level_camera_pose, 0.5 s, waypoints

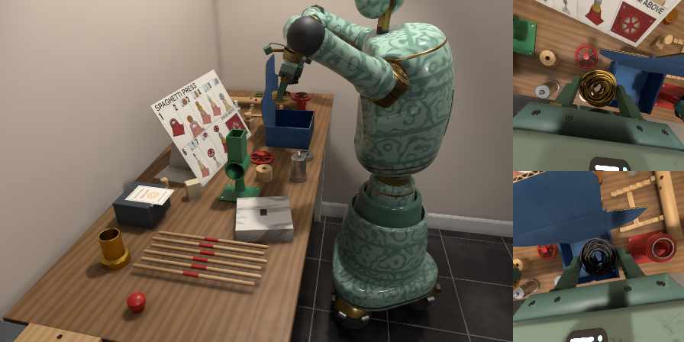R 121 425 1446, -39 91 9, 24 1 97, 64. L 71 424 1250, -28 96 7, 22 0 98, 64. Base. Camera 659, -2 50 86, 100 3 0
R530606612461591509524501597064 L518606562472596507522500598064 B500500500

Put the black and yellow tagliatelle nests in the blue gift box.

R525620607461592510524500597062 L521613560472596507522500598063
